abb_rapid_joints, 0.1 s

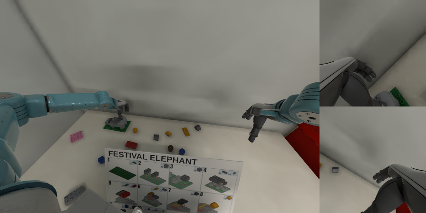R joints 99 47 -86 115 -121 81 -110, 526 -178 260, 0 0 -100, 100 0 0, 96, tips 15 -12 123, 21 106 124, 4 106 125. L joints 81 74 -97 95 51 -40 55, 523 457 81, 0 0 -100, -98 -21 0, 60, tips 15 -9 124, 24 -84 125, 6 -84 125. Torso joints 302. Base. Camera 148 33 586, 70 30 -65, 40 -92 0
T_ROB_R: MoveAbsJ [99.4,46.8,-85.7,115.2,-120.9,81.1,-110.0], vmax, fine, tool0;
T_ROB_R: g_MoveTo 96.0;
T_ROB_R: Set_thumb [15.0,-12.0,123.1];
T_ROB_R: Set_index [21.2,105.6,124.2];
T_ROB_R: Set_middle [4.0,106.3,125.3];
T_ROB_L: MoveAbsJ [81.1,74.0,-97.5,95.0,50.8,-40.1,54.6], vmax, fine, tool0;
T_ROB_L: g_MoveTo 60.2;
T_ROB_L: Set_thumb [14.6,-9.1,124.2];
T_ROB_L: Set_index [23.9,-84.3,125.4];
T_ROB_L: Set_middle [6.2,-84.4,125.3];
Set_torso [301.8];
Set_base [0.0,0.0,0.0];

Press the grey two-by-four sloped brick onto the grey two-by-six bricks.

T_ROB_R: MoveAbsJ [99.4,46.6,-85.7,115.0,-120.9,81.2,-110.0], vmax, fine, tool0;
T_ROB_L: MoveAbsJ [80.0,73.5,-97.8,94.2,49.9,-39.0,55.4], vmax, fine, tool0;
T_ROB_L: g_MoveTo 60.3;
T_ROB_L: Set_thumb [15.0,-8.9,124.3];
T_ROB_L: Set_index [24.5,-84.4,125.4];
T_ROB_L: Set_middle [5.7,-84.4,125.3];
Set_base [-0.2,-0.1,0.0];
